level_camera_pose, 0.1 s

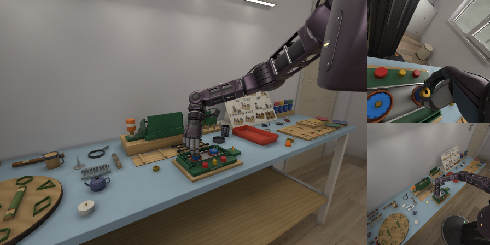R 43 298 605, 0 100 0, -26 0 -97, 19, tips 13 24 104, 20 56 105, 5 55 105, -8 34 55, -18 33 50. Base. Camera 355, 0 29 96, 100 1 0
R511575401500600500474500403019t500500500i500500500m500500500r500500500l500500500 B500500500

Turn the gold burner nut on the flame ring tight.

R511575401500600500460500408001t502519493i498490497m499491496r500500497l500500498
